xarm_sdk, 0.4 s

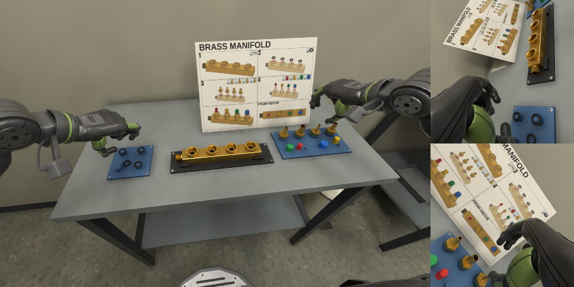R 479 -373 1025, 32 -12 -94, 92 28 28, 44, tips 15 17 124, 24 76 125, 6 77 125, -10 41 66, -21 39 60. L 450 194 991, 29 1 -96, -57 81 -16, 21, tips 17 -22 106, 17 -72 108, 6 -44 74, -10 -40 66, -22 -39 60. Base. Head -7 47. Camera 100 -10 1346, 67 -8 -74, -12 -99 0
right.set_servo_cartesian([479.0, -372.7, 1025.4, 163.3, 11.3, 103.4])
right.set_gripper_position(393)
right.move_thumb(15.0, 17.2, 123.9)
right.move_index(23.8, 76.4, 125.4)
right.move_middle(6.0, 76.9, 125.0)
right.move_ring(-9.9, 40.6, 66.4)
right.move_little(-21.4, 39.1, 60.1)
left.set_servo_cartesian([449.7, 193.7, 990.8, -170.2, 13.9, -142.7])
left.set_gripper_position(189)
left.move_thumb(16.6, -21.6, 106.3)
left.move_index(16.6, -72.3, 107.8)
left.move_middle(6.1, -43.5, 74.1)
left.move_ring(-9.9, -40.2, 65.7)
left.move_little(-21.7, -39.2, 59.6)
base.move(0.0, 0.0, 0.0)
head.move(-7.0, 47.3)

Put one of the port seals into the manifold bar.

right.set_servo_cartesian([479.1, -372.9, 1025.2, 163.3, 11.3, 103.4])
right.set_gripper_position(399)
right.move_thumb(15.2, 17.2, 123.8)
right.move_middle(6.5, 76.8, 125.1)
right.move_ring(-10.1, 40.0, 66.4)
right.move_little(-20.8, 38.9, 59.7)
left.set_servo_cartesian([450.7, 187.5, 940.2, -179.2, 20.0, -151.2])
left.set_gripper_position(194)
left.move_thumb(16.8, -21.1, 106.0)
left.move_index(16.5, -72.9, 107.7)
left.move_middle(6.1, -43.4, 74.0)
left.move_ring(-10.0, -40.3, 65.1)
left.move_little(-21.6, -39.2, 59.7)
base.move(-0.1, -0.2, 0.0)
head.move(-7.1, 47.3)
